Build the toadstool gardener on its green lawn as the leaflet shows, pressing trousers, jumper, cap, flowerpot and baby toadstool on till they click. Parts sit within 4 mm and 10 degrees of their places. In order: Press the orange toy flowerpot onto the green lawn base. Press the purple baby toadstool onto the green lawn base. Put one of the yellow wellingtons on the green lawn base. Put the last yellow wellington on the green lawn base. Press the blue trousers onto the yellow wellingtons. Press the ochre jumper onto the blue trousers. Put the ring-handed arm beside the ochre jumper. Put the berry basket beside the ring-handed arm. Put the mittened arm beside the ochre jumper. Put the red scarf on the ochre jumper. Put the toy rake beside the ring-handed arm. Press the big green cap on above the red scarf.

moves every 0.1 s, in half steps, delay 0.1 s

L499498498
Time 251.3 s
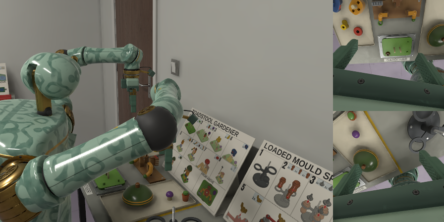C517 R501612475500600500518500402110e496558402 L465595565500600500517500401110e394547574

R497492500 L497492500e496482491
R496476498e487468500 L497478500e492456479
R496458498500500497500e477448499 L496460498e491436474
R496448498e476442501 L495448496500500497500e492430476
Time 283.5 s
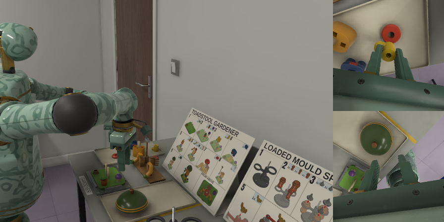C517 R467621481500600500478500402037e452554411 L442651596500600500402500520024e378600631

L499478428500588500500
L499478428500586500500e535512474
L499480428500586500500
L500482426500586500500
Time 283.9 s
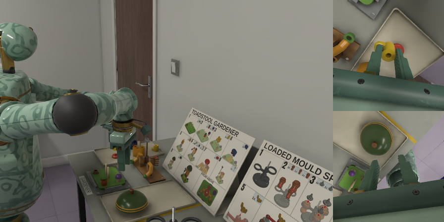C517 R467621481500600500478500402037e452554411 L442647581500600500434500575024e386602626

L499482428500586500500
L498484427500588500500
L499484428499586498500e537516460
L501486427499586498500e538518454
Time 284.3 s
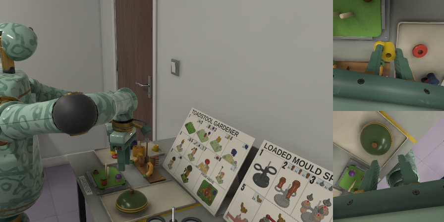C517 R467621481500600500478500402037e452554411 L442644568500600501484499599024e392603620

L501488427499586498500e537516450
L499488428500586500500e536514448
L499488428500586500500e536510448
L499490428500586497500e536498451
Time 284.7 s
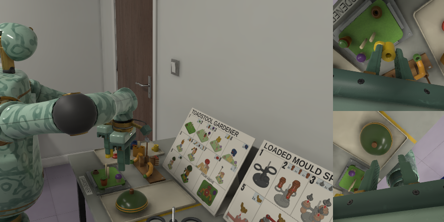C517 R467621481500600500478500402037e452554411 L442641552500600500546500589024e400606610

L499490431499582498500e533496453
L499498441499568498500e526498461
L500506460499548498500e514504472
L500506480499526498500
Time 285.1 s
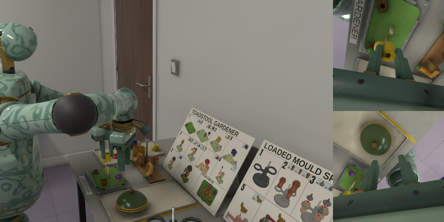C517 R467621481500600500478500402037e452554411 L442640539500600500585499552024e407606600

hold
hold
hold
L500514503501502502500
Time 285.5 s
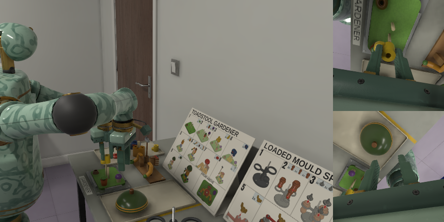C517 R467621481500600500478500402037e452554411 L442641538501600500589499546024e408607599

L502528506502506503500
L501530504
L500524503
L498526501
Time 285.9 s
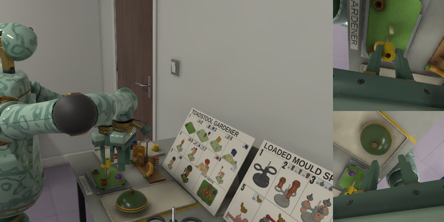C517 R467621481500600500478500402037e452554411 L442646538499600501590501543024e406610598

L498534501
L500544500
L500548500502500499500
L498542501e479538485
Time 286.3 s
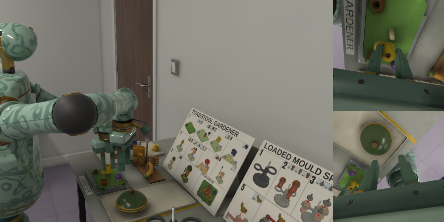C517 R467621481500600500478500402037e452554411 L442654538499600501590501543024e403616596

L498530501e482530489
L498514501e490516493
hold
hold
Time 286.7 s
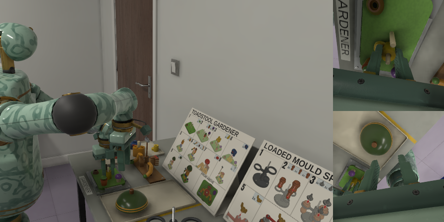C517 R467621481500600500478500402037e452554411 L442659539500600501590500543024e400622594

L500502500500500500510
hold
hold
hold
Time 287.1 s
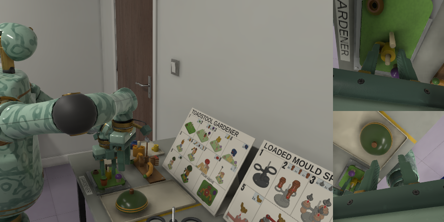C517 R467621481500600500478500402037e452554411 L442660539500600501590500543034e400622594

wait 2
L499470498
L500438500500498500500
L506410511501482502500
L511398522500460503500
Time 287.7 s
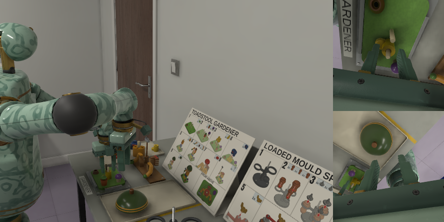C517 R467621481500600500478500402037e452554411 L442654539500600501590499544034e403617596

L517398532500438503500
L521410539501422504503
L525432544499412506500e508418534
L526456545499410506500e497442530
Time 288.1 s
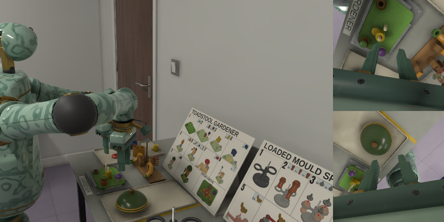C517 R467621481500600500478500402037e452554411 L446634545498600502565500576037e409595604

L525474547499410506500e493456528
L526484545499410506500
L526490545498410504500
L528494544498410504503
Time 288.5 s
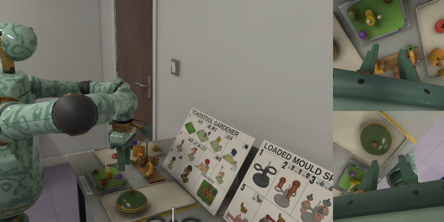C517 R467621481500600500478500402037e452554411 L451627554494600498505502600037e408585610

L526496545498412504500
L528496544498412504500
L528496544498412504500
L528496544497410502500
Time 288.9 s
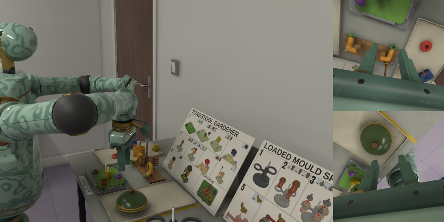C517 R467621481500600500478500402037e452554411 L458626565495600493436502577040e405579615

L528498544498410501500
L528498544498412501503
L528498544497412502500
L529498546496412501504
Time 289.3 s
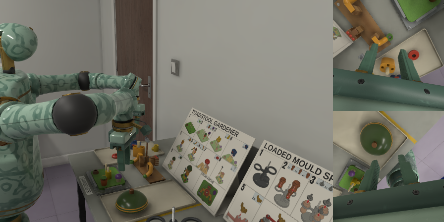C517 R467621481500600500478500402037e452554411 L464626573499599490404502529040e403576618

L529500546497412500500
L529500546497410500500
L529500546496412498500
L530500547496410498500
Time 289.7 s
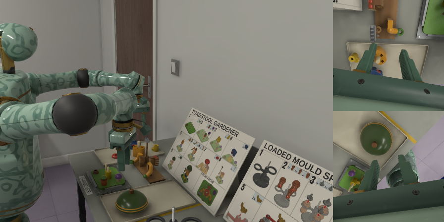C517 R467621481500600500478500402037e452554411 L471626584507599489410502457044e400573620

L530500547498410497500
L530502547498410497503
L527504547498412497500
L529504549498412497500
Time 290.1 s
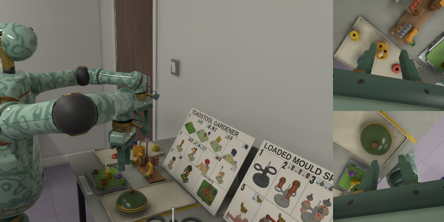C517 R467621481500600500478500402037e452554411 L477627593514599494448502415047e400571620

L527510550498412497500
L526520548498410497500
L526536548498410497500
L526552548499412496500
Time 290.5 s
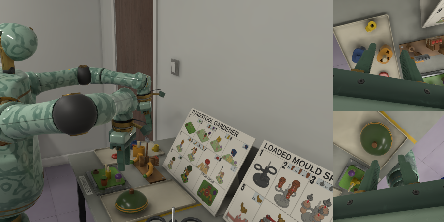C517 R467621481500600500478500402037e452554411 L483630605518598505519501402047e403571617

L523574545500418497500
L520590540502428499500
L513584528502450499500
L505564514500470497500
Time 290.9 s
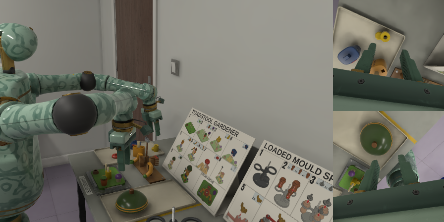C517 R467621481500600500478500402037e452554411 L488644613514598513565501424047e409577611

L502534506
L500512500
L499500498502500499500
R499500498
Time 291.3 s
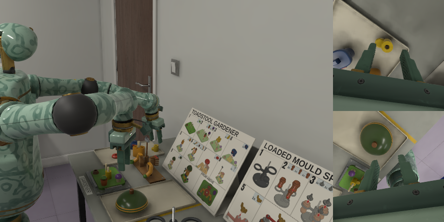C517 R467621481500600500478500402037e452554411 L489652615514598515575500434047e411583607

hold
L500502500
L501516504500502500500
L500532507
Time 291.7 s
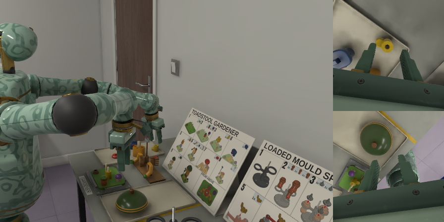C517 R467621481500600500478500402037e452554411 L489653615514598516575500434047e411583606

L500540507500502500500
L501536502
L500524500
L500512500
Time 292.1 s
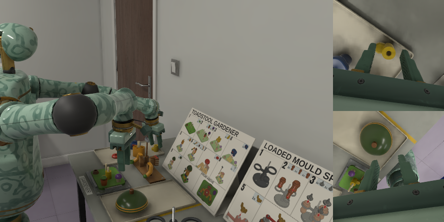C517 R467621481500600500478500402037e452554411 L489661616514598516574500433047e412588603

hold
hold
L500498500500500500460
L500498500500500500460
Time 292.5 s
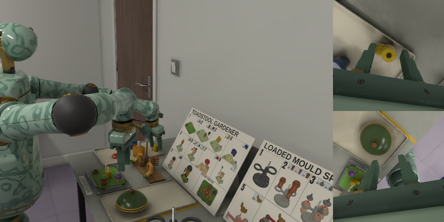C517 R467621481500600500478500402037e452554411 L489662617514598516574500433047e412589603

L499498498500500500460
L497498500500500500490
L498498501500500500490
L500500500500500500490
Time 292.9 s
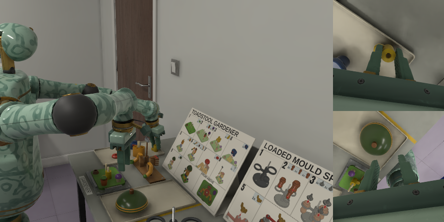C517 R467621481500600500478500402037e452554411 L489662616514598516574500433024e412589603

hold
hold
hold
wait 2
L497470500500502500500e497476512
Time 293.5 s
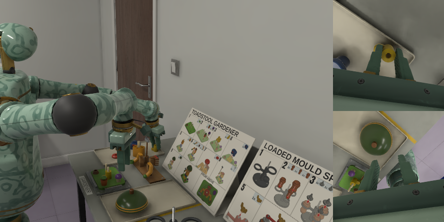C517 R467621481500600500478500402037e452554411 L489662617514598516574500433024e412589603

L496440495500508500500e490456527
L490412487500526500500e479442545
L485400476500544500500e470440554
L482396469500560500500e464440552
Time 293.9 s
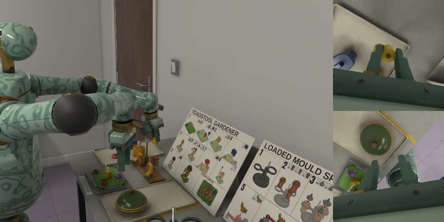C517 R467621481500600500478500402037e452554411 L488649615516598514565501424024e409581609

L479402461500572500500
L473424457500580500500
L471446454500586500500
L471464454500588500500
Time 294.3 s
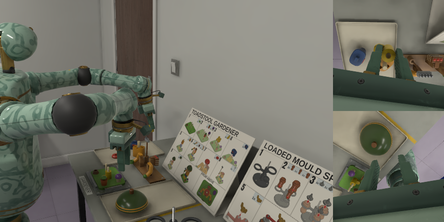C517 R467621481500600500478500402037e452554411 L483631607521598505518501402024e402571619

L470476453500588500500
L470484453500588500500
L470490453500588500500
L468496454500588500500
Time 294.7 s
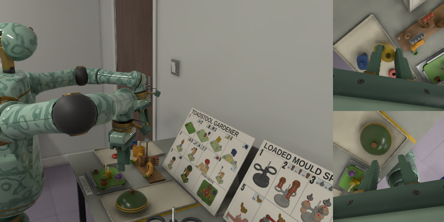C517 R467621481500600500478500402037e452554411 L476626595519598490448501414024e397573623

L468496454500588500500
L467496455500586500500e503508498
L465496453502588499500
L465498453502588499500
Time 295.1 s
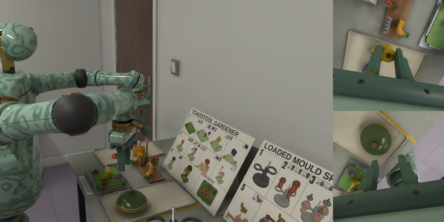C517 R467621481500600500478500402037e452554411 L470626587510598481411501455024e397575623

L465500456500586500500
L465500456500588500500
L466498458500586500500
L467500459500586500500
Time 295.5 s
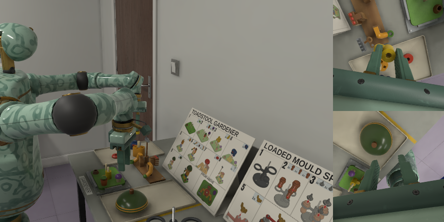C517 R467621481500600500478500402037e452554411 L462626577496598479403501525024e400578620

L466500458500588500500
L465500459502588499500
L466502461502586499500
L469502461500586500500
